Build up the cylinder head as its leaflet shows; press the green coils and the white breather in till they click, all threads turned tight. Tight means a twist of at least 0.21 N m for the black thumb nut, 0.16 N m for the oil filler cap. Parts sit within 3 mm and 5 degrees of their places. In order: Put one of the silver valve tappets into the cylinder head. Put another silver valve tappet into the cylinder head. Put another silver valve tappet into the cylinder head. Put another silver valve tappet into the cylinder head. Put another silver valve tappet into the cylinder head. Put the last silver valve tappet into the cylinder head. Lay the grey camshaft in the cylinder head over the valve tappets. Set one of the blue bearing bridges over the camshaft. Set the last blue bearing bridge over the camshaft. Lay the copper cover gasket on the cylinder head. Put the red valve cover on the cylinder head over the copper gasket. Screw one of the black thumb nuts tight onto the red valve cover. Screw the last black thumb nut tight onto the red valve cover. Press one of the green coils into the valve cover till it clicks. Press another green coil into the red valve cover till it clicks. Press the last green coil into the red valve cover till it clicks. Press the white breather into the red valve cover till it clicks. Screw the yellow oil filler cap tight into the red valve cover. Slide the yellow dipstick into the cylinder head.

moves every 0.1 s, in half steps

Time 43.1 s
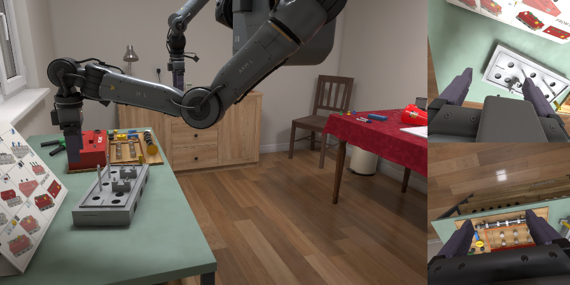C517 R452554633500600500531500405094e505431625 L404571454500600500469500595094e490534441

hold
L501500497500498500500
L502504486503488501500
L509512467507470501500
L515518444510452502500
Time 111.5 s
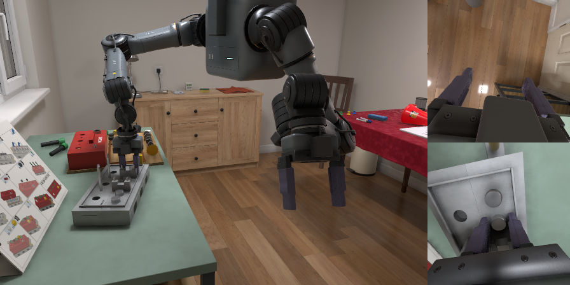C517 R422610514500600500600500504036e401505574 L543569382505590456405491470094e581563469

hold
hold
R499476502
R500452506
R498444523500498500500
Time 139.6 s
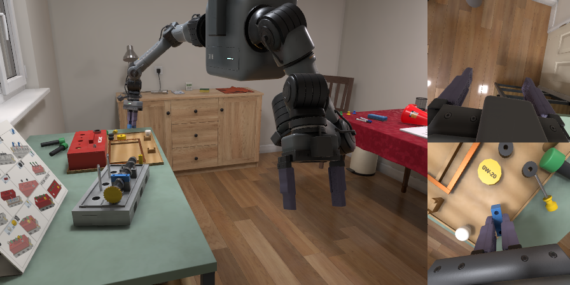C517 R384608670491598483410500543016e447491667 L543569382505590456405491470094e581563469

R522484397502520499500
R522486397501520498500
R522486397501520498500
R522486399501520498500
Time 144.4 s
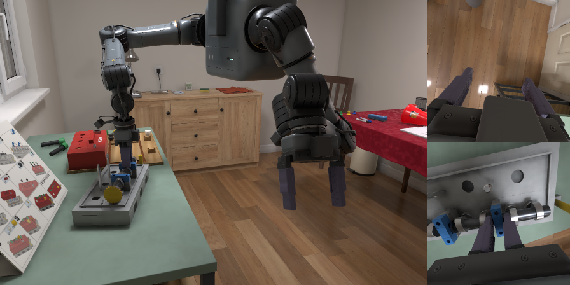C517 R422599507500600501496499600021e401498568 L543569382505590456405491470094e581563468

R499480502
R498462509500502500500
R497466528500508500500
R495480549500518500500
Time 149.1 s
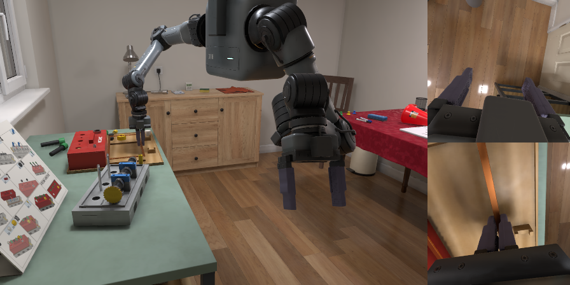C517 R411612606500600500596500529009e432495658 L543569382505590456405491470094e581563469

R504406476500504500500
R509406456500504500500
R512418439500506500500
R516434421499506498500
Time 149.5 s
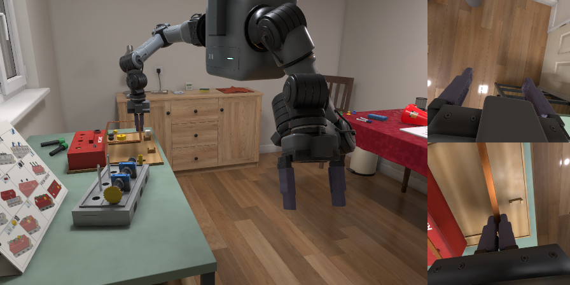C517 R413592595499600500597501525009e434493660 L543569382505590456405491470094e581563469

R517448410499504498500e431492446
R519460404500504500500e420488426
R518470400500506500500e418492412
R522480399500506500500e421496399
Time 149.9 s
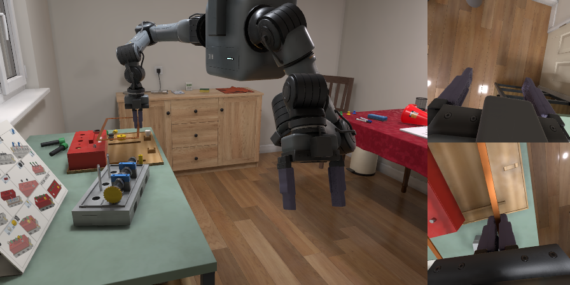C517 R417584573500600500598500521009e417491644 L543569382506589456405491470094e581563469

R522484397500504500500e424484390
R520484397498504501500e435474383 Le498500501
R520484397498506501500e448464377
R522486397500506500500e458466375
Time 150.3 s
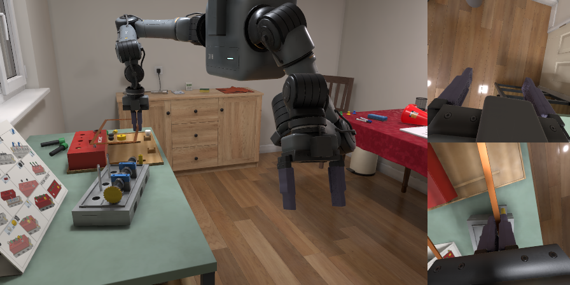C517 R422581550499600500599500517009e403486618 L543569382506589456405491470094e581562469

R522486397500506500500e470478382
R522484397e482474382
R520484397498504501500e494468386
R519490395498506501500e502478387
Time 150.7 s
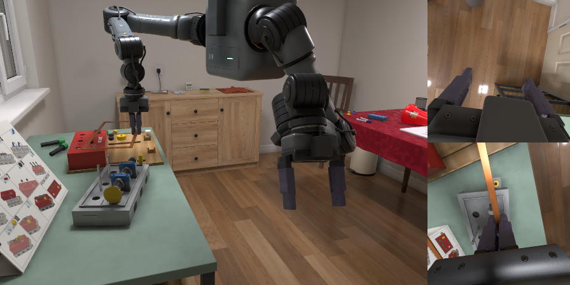C517 R426578527499600500599500512009e398479590 L543569382506589456405491470094e581562469

R520498397500506500500e508498392
R520510399500506500500e514512399
R519524404498506501500e521522403
R518544414498504501500e519534418
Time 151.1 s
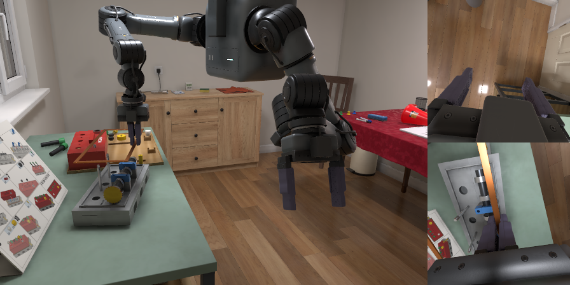C517 R431581505500600501600500508009e401481567 L543569382506589456405491470094e581563468

R514564428498504501500e522548428
R509584450498506501500
R506594469
R501582487499502502500
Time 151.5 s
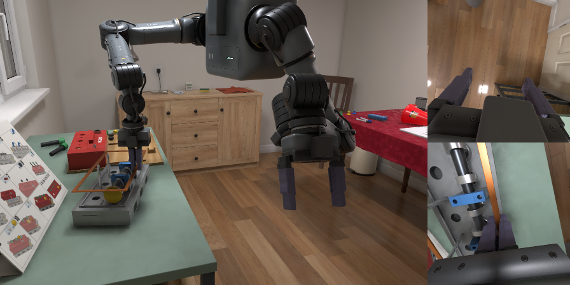C517 R433598495501600500600499505009e406494554 L543569382506590456405491470094e581562469

R499562496
R498532501
R499510502
R499500502
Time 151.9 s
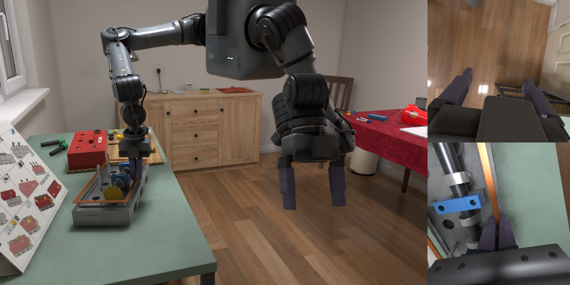C517 R433606494500600500600500504009e407500553 L543569382505590456405491470094e581562469

hold
R500498500502500499500
R501500502502500491500
R501504502500500485500
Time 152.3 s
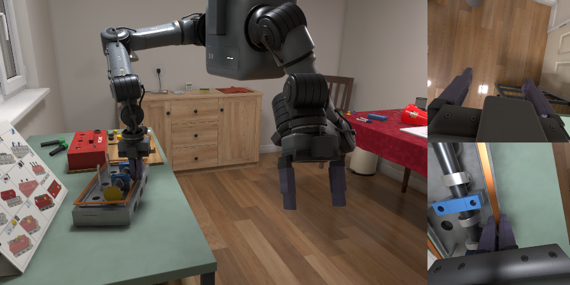C517 R433606495504600501600496505009e407500553 L544569382505589456405491470094e581562469

R499510502501502489500
R499512502500502494500
R500508500
hold
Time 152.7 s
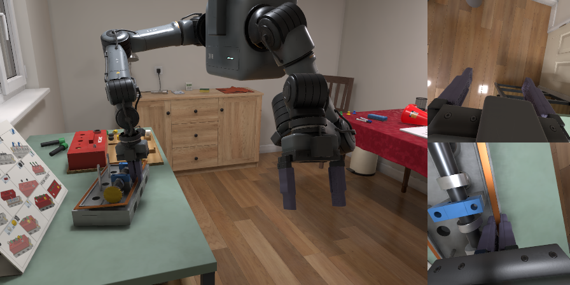C517 R433608495509600501600491504009e407502555 L543569382505590456405491470094e581562469

hold
hold
R501500502502500499510
R501500502502500499507
hold
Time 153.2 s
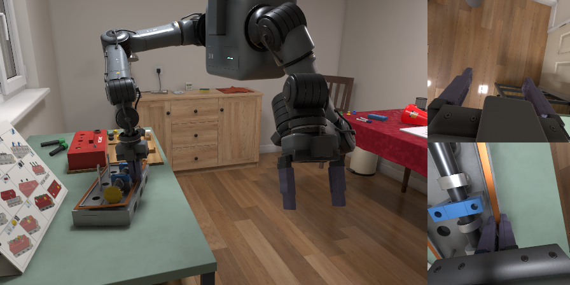C517 R433608495509600501600491504009e407502555 L543569382505590456405491470094e581562469

hold
R500500500
hold
hold
hold
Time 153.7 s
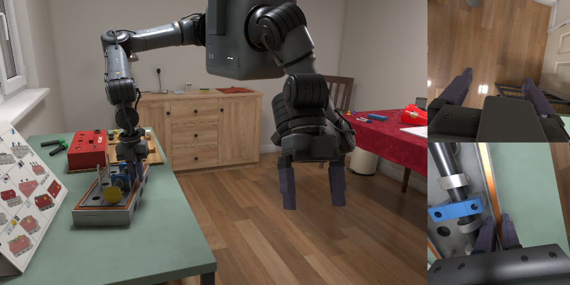C517 R433608495509600501600491504016e407502555 L543569382505590456405491470094e581562469

R499472502
R495444505500498500500
R484428517
R475426532501496502500
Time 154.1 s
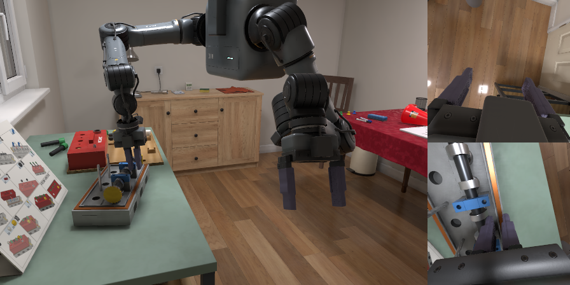C517 R432598497509600501600491504016e404496558 L543569382505590456405491470094e581562469

R460434552499494502500
R450448568501494502504e475454577 Le500502500
R442466578501494502500e481460582
R439480579501494502510
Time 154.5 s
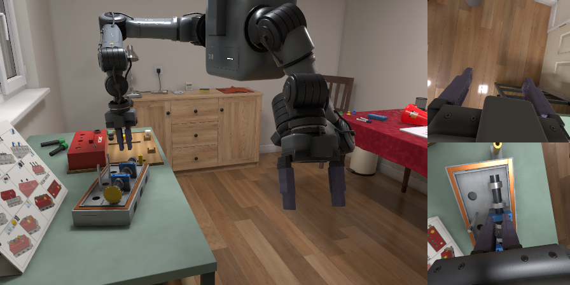C517 R419586513506600501599493510016e399486574 L543569382505590456405491470094e581563469

R436490584501494502500
R436496584501494502516
R436500586501494502500
R436502584501494502505e504486584
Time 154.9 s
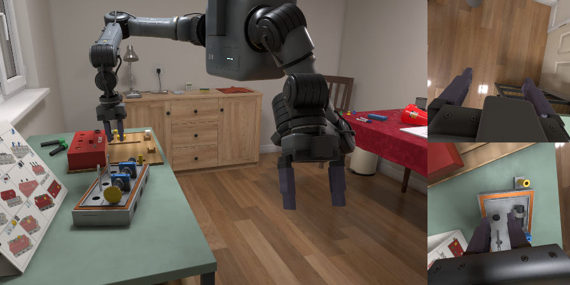C517 R405585532505600501599495514037e398484595 L543569382505590456405491470094e581563469

R434502584499494502500
R436502584499494502503
R436502586501494502500
R436500584501494502500
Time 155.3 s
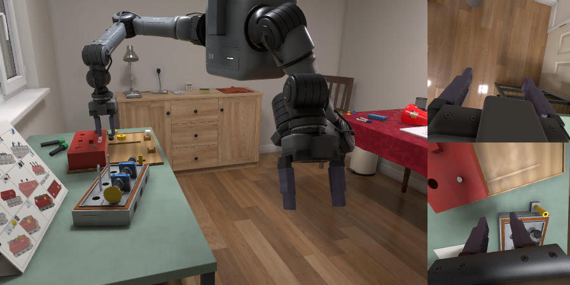C517 R390585551504600501598496519040e401482613 L543569382505590456405491470094e581563469

R436500584501494502500e520496557
R436502584501494504500e521494552
R436502584499494504500e522498550
R436500584499494502500e521500546
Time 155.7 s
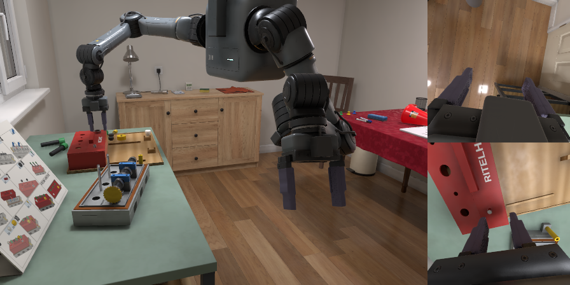C517 R378585568502600501597498523040e406482625 L543569382505590456405491470094e581563468

R436500584501494502500
R437504581501494504500e518516536
R445514573501494502500 Le502500499
R456524560501494502500
